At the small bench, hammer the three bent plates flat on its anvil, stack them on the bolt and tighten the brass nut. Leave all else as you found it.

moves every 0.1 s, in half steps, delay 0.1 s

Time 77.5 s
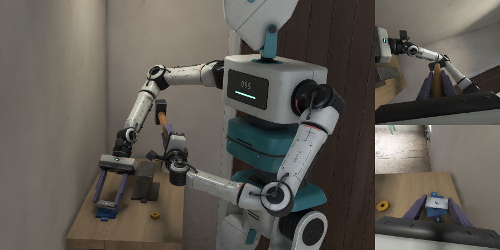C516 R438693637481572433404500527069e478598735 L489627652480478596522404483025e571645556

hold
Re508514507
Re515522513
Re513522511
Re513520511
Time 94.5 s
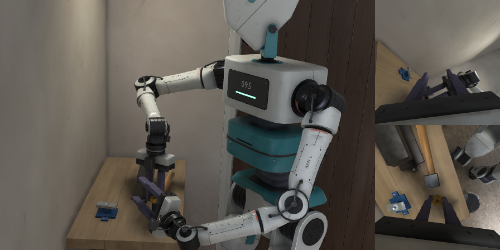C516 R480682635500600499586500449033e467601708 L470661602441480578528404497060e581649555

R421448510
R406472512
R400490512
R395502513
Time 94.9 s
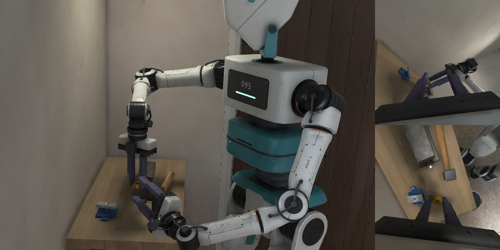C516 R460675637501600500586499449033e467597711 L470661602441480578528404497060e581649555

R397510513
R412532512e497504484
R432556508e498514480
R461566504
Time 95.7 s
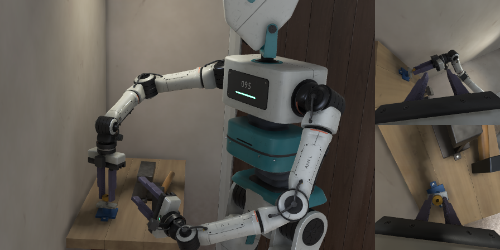C516 R439690640500600500586500449033e467601707 L470661602441480578528404497060e581649555

hold
R499504497
R499508497
R499512497
R500510500
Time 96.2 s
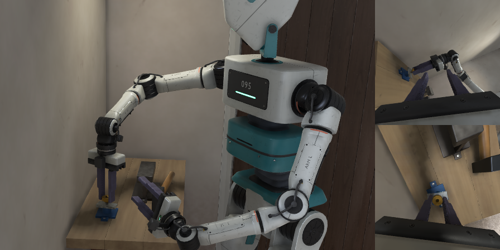C516 R439691640500600500586500449033e467602706 L470661602441480578528404497060e581649555

R500506500
hold
hold
R498502499500546500500
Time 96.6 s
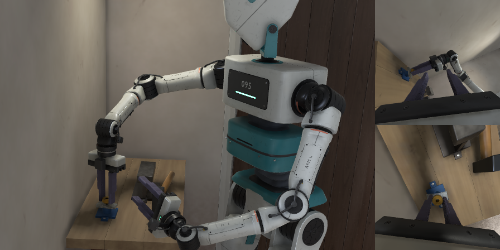C516 R439692640500600500586500449033e467602706 L470661602441480578528404497060e581649555

R498502499500592500500
R498502499500610500500
R498502499500612500500
R498502499500610500500
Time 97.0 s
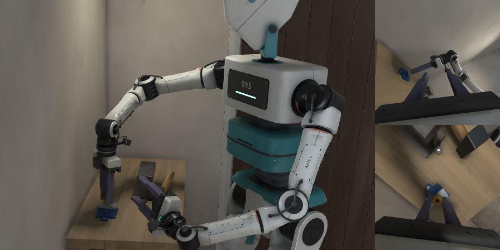C516 R439692640500600500538500407033e467604706 L470661602441480578528404497060e581649555

R498502499500610500500
R498502499500610500500
R498502499500612500500
R498502499500612500500
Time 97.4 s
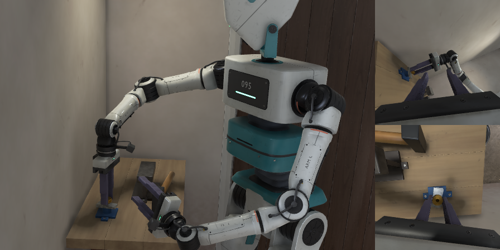C516 R439692640500600500457500410033e468605706 L470661602441480578528404497060e581649555

R498502499500610500500e500500500
R498502499500610500500
R498502499500610500500
R498502499500610500500
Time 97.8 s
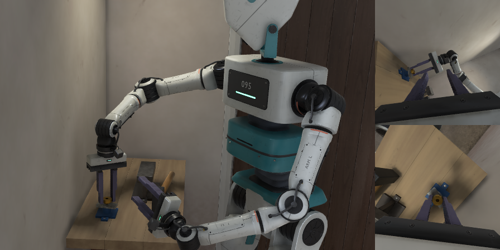C516 R439692640500600500404500471033e468606706 L470661602441480578528404497060e581649555

R498502499500612500500
R498502499500612500500
R498502499500610500500
R498502499500610500500
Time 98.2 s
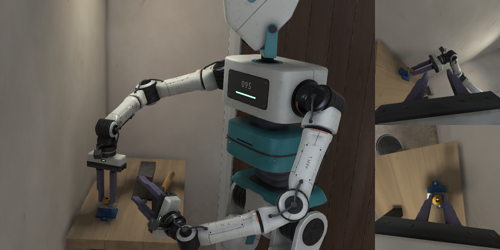C516 R439692640500600500414500551033e469608707 L470661602441480578528404497060e581649555

R498502499500610500500
R498502499500610500500
R498502499500612500500
R498502499500612500500
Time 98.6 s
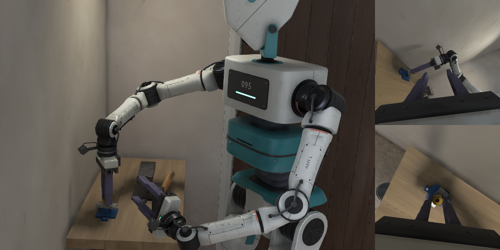C516 R439692640500600500480500598033e470610707 L470661602441480578528404497060e581649555

R498502499500610500500
R498502499500610500500
R498502499500610500500
R498502499500610500500
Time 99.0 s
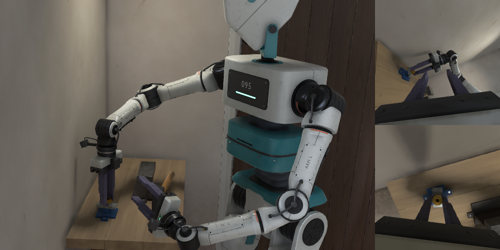C516 R439692640500600500559500581033e471613707 L470661602441480578528404497060e581649555

R498502499500610500500e503506499
R498502499500612500500
R498504499500604500510
R498504499500564500509
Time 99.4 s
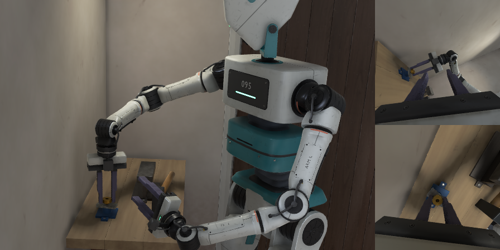C516 R439692640500600500599500511033e471615707 L470661602441480578528404497060e581649555

R498504499500522500500
R498504499500504500500
hold
hold
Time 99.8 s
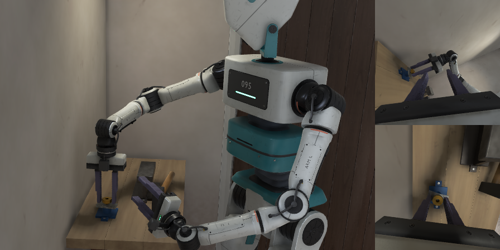C516 R439693639500600500600500492042e471615706 L470661602441480578528404497060e581649555

hold
hold
R500498500500454500500
R500498500500408500500
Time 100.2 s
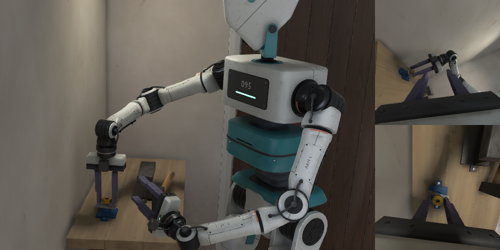C516 R439693639500600500600500506042e471615707 L470661602441480578528404497060e581649555

R500500500500394500500
R500502500500392500500
R500500500500392500500
R500500500500392500500
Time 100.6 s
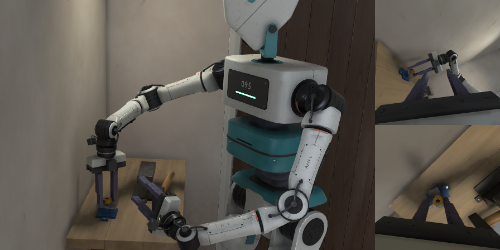C516 R439693639500600500564500577042e470613706 L470661602441480578528404497060e581649555

R500500500500392500500
R500500500500392500500
R500500500500392500500
R500500500500392500500
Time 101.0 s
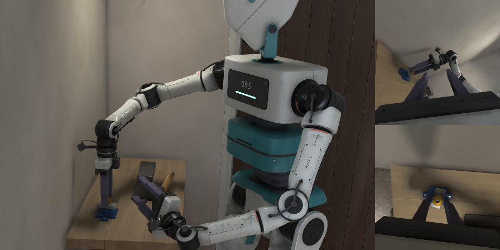C516 R439693639500600500487500599042e470611706 L470661602441480578528404497060e581649555

R500500500500392500500
R500500500498392499500
R500500500500392500500
R500500500500392500500e494484498
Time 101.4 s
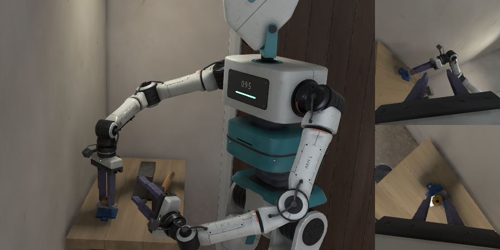C516 R439693640500600500419500558042e469609706 L470661602441480578528404497060e581649555

R500498500500392500500
R499500502500392500500
R500500500500392500500
R500500500500392500500
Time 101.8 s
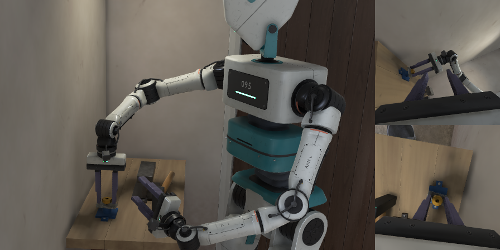C516 R439693640500600500402500480042e468606706 L470661602441480578528404497060e581649555

R500500500500392500500
R500500500500392500500
R500500500500392500500
R500500500500392500500
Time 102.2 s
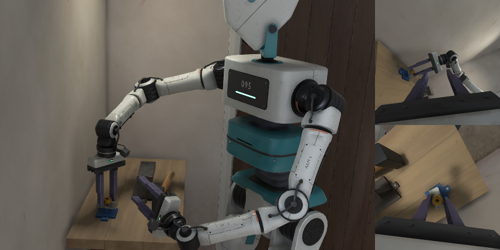C516 R439693639500600500440499420042e468605706 L470661602441480578528404497060e581649555

R500500500500392500500
R500500500500392500500
R500500500502392501500
R500500500502392501500
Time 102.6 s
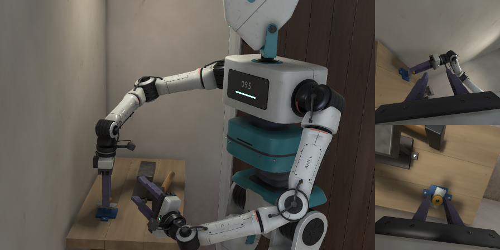C516 R439693640500600500518500402042e467604706 L470661602441480578528404497060e581649555

R500500500500392500500
R500500500500400500500
R500500500500438500500
hold
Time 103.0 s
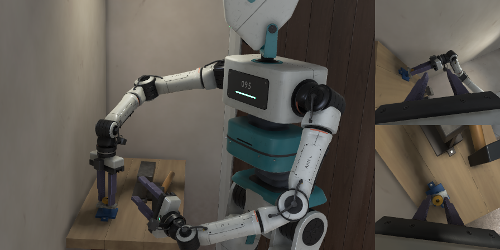C516 R439693639500600500582500442042e467603706 L470661602441480578528404497060e581649555

hold
R500500500500500500482
hold
hold
hold
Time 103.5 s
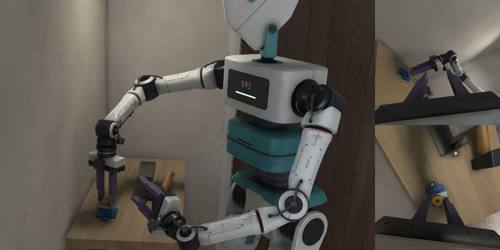C516 R439693639500600500582500443036e467603706 L470661602441480578528404497060e581649555

R500500500500508500500
R500500500500546500500
R500500500500586500500
R500500500500604500500e499500497
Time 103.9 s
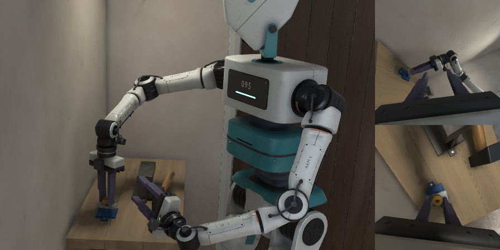C516 R439693639500600500566500425033e467604706 L470661602441480578528404497060e581649555

R500500500500608500500
R500500500500608500500
R500500500500608500500
R500500500500608500500
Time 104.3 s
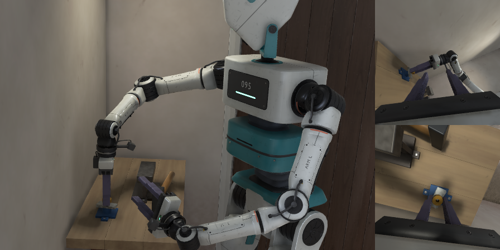C516 R439693640500600500491500400033e467604706 L470661602441480578528404497060e581649555

R501500498500608500500
R501500498500608500500
R501500498500608500500
R501500498500608500500
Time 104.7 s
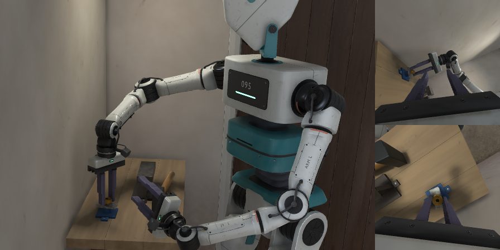C516 R439693640500600500421500439033e468606706 L470661602441480578528404497060e581649555

R499500497498608499500
R499500497498608499500
R499500497500608500500
R499500497500608500500e501502498
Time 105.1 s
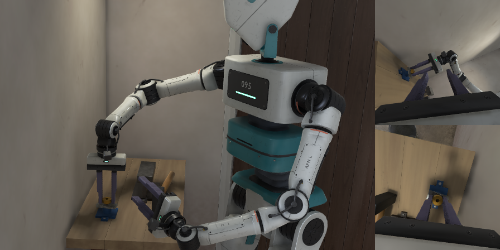C516 R439693640500600500401500516033e469608706 L470661602441480578528404497060e581649555

R499500497498608499500
R499500497500608500500
R497500497500608500500
R497500497499608502500
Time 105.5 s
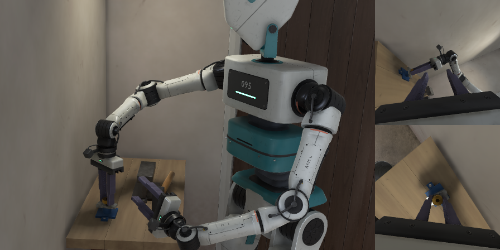C516 R439693640500600500445500583033e469609706 L470661602441480578528404497060e581649555

R496500499499608502500
R496500499499608502500
R496500499499610502500
R496500499499610502500
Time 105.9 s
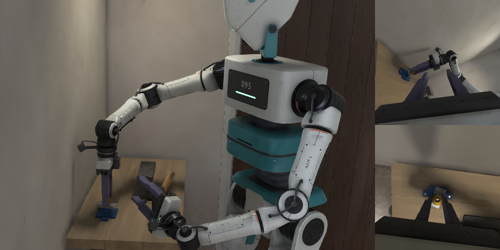C516 R439693640500600500524500597033e470612707 L470661602441480578528404497060e581649555

R496500499500608500500
R498500499500608500500
R498500499500608500500e502504501
R497500501502608501500
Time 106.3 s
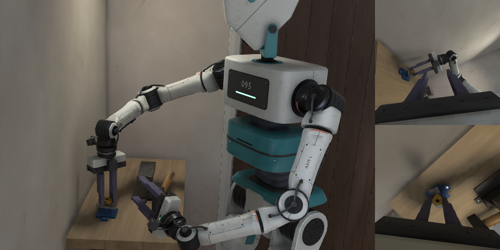C516 R439693639500600500582500557033e471614707 L470661602441480578528404497060e581649555

R497500501502600501510
R497500501500562500500
R497500501500522500500
hold
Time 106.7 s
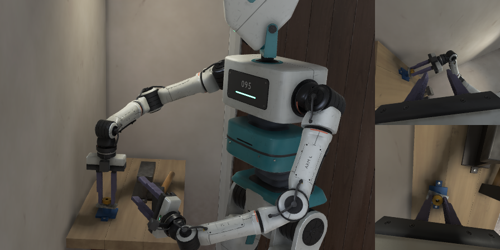C516 R439693639500600500600500492035e471615707 L470661602441480578528404497060e581649555

hold
hold
hold
hold
R501500498500454500500
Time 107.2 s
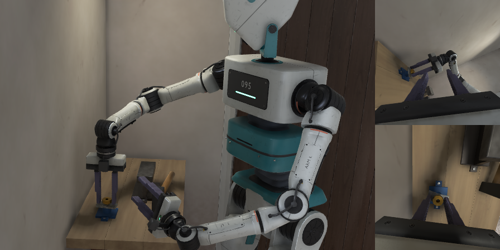C516 R439693640500600500600500492043e471615707 L470661602441480578528404497060e581649555

R501500498500408500500
R502500501500394500500
R501500503500392500500
R500500500500392500500
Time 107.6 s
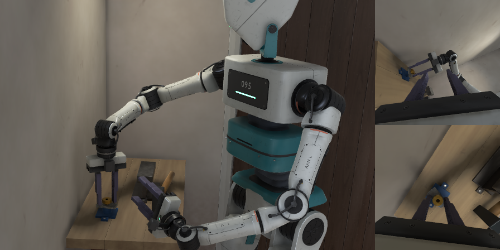C516 R439693640500600500578500562043e471613706 L470661602441480578528404497060e581649555

R498500499500392500500
R500500500500392500500
R500500500500392500500
R500500500500392500500
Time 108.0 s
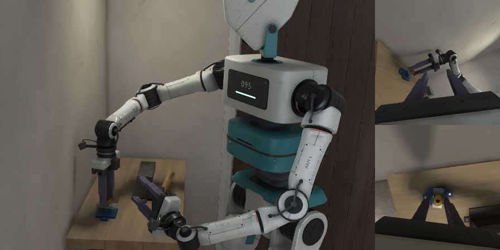C516 R439693639500600500518500598043e470612706 L470661602441480578528404497060e581649555

R500500500498392499500
R500500500498392499500
R500500500500392500500
R500500500500392500500
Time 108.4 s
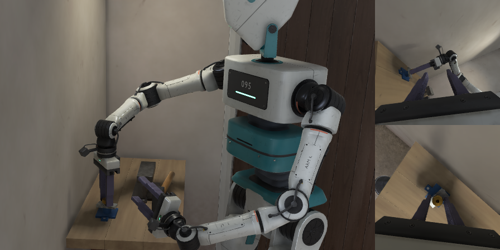C516 R439693639500600500432500574043e469609706 L470661602441480578528404497060e581649555

R500498500500392500500
R499500502500392500500e496484501
R500500500500392500500
R500500500500392500500
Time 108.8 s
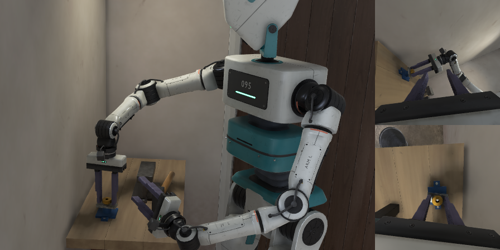C516 R439693639500600500400500500043e468607706 L470661602441480578528404497060e581649555

R502500501500392500500
R500500500500392500500
R500500500500392500500
R500500500500392500500
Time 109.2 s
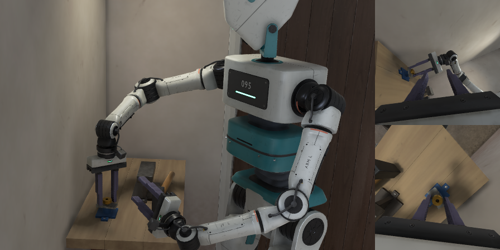C516 R439693639500600500425500434043e468606706 L470661602441480578528404497060e581649555

R500500500500392500500
R500500500501392498500
R498500499500392500500
R498500499500392500500
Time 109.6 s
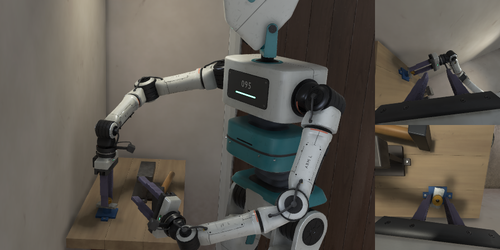C516 R439693640500600500497500400043e468605706 L470661602441480578528404497060e581649555

R500500500500392500500
R502500501500392500500
R502500501500400500500
R500500500500438500500
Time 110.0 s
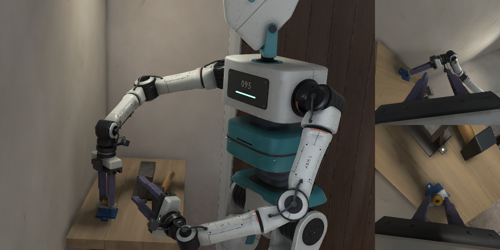C516 R439693640500600500571500429043e467603706 L470661602441480578528404497060e581649555

hold
hold
R500500500500500500481
hold
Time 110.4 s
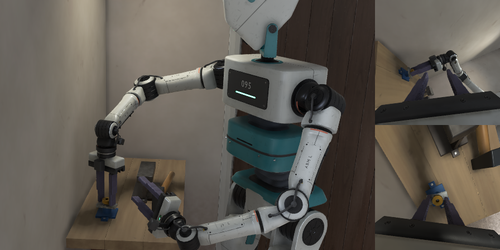C516 R439693639500600500582500443043e467603706 L470661602441480578528404497060e581649555

hold
hold
R500500500500508500500
R500500500500546500500
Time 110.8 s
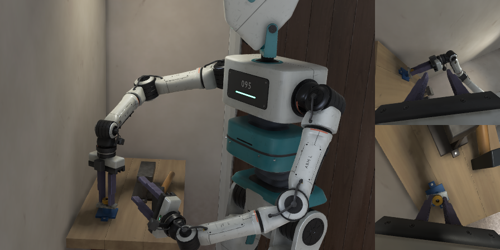C516 R439693639500600500581500441033e467603706 L470661602441480578528404497060e581649555

R500500500500586500500
R500500500500604500500
R500500500500608500500e499500497
R500500500500608500500
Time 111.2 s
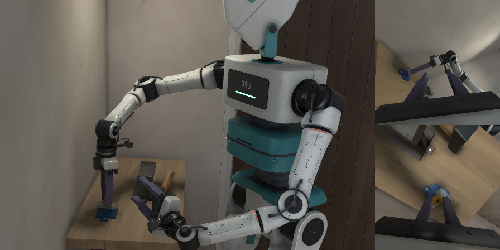C516 R439693640500600500522500402033e467604706 L470661602441480578528404497060e581649555

R500500500500608500500
R500500500500608500500
R500500500500608500500
R501500498501608498500
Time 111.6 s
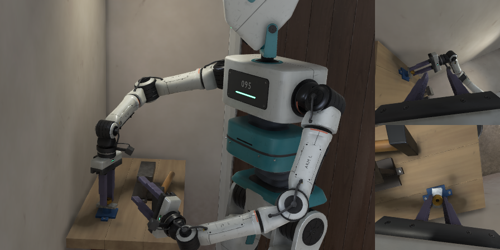C516 R439693640500600500443500418033e468605706 L470661602441480578528404497060e581649555

R501500498500608500500
R499500497500608500500
R499500497501608498500
R499500497500608500500
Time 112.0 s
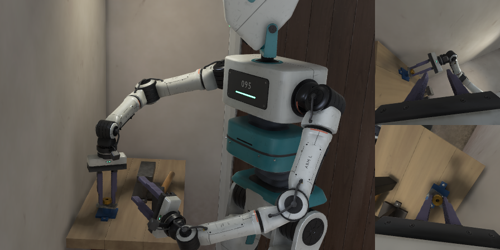C516 R439693640500600500401500486033e468607706 L470661602441480578528404497060e581649555

R499500497498608499500
R499500497498608499500
R499500497500608500500
R499500497498608499500e500502500
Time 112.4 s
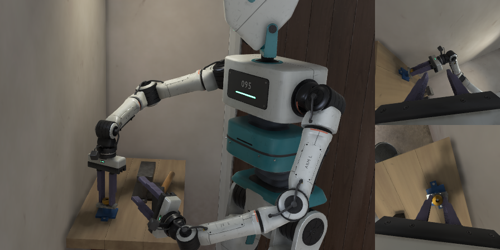C516 R439693640500600500416500554033e469609706 L470661602441480578528404497060e581649555

R499500497498608499500
R498500499500608500500
R496500499500608500500
R496500499500608500500
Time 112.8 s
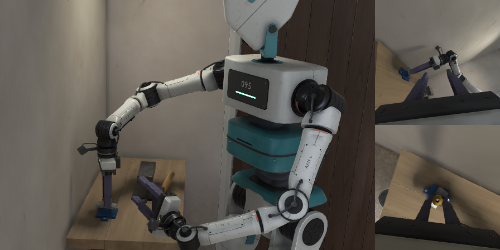C516 R439693640500600500493500600033e469610706 L470661602441480578528404497060e581649555

R496500499499608502500
R498500499499608502500
R498500499500608500500
R498500499500608500500
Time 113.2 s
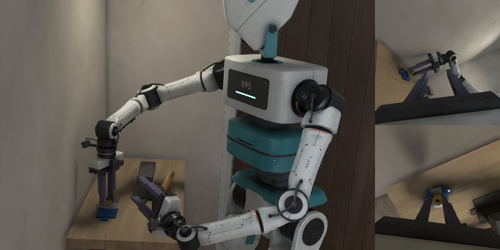C516 R439693639500600500560500580033e470612706 L470661602441480578528404497060e581649555

R498500499500608500500
R498500499500608500500
R498500499500602500510
R498500499500564500500
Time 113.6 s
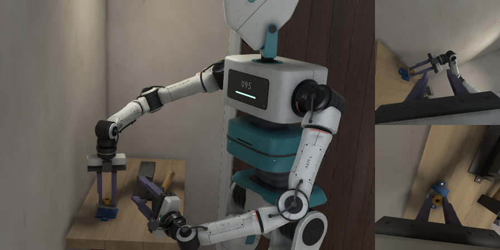C516 R439694639500600500599500511033e471615707 L470661602441480578528404497060e581649555

hold
hold
hold
hold
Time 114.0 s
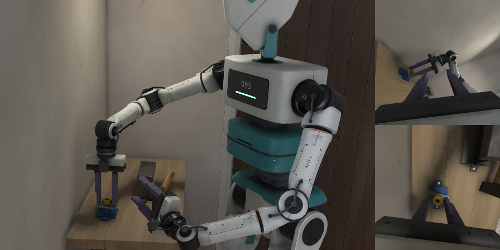C516 R439693639500600500600500492043e472616706 L470661602441480578528404497060e581649555

hold
hold
R500500500500454500500
R500500500500410500500e493484502
R499500502500394500500
